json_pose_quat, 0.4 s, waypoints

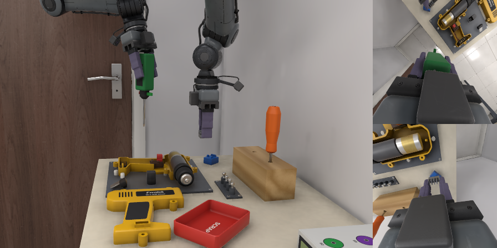R 354 57 86, 0 -1 -100, 2 100 -1, 25. L 197 172 240, 20 -26 -95, -76 -65 1, 46. Base. Camera 126 -878 297, 18 96 -19, 98 -18 2
{"right": {"position": [0.354, 0.057, 0.086], "rotation": [0.000, 0.010, 1.000, -0.003], "gripper": 0.025}, "left": {"position": [0.197, 0.172, 0.240], "rotation": [0.075, 0.895, -0.414, 0.148], "gripper": 0.046}, "base": [0.000, 0.000, 0.000]}

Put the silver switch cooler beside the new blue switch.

{"right": {"position": [0.381, 0.067, 0.079], "rotation": [0.000, -0.286, 0.958, -0.003], "gripper": 0.000}, "left": {"position": [0.197, 0.172, 0.241], "rotation": [0.075, 0.895, -0.415, 0.149], "gripper": 0.037}}
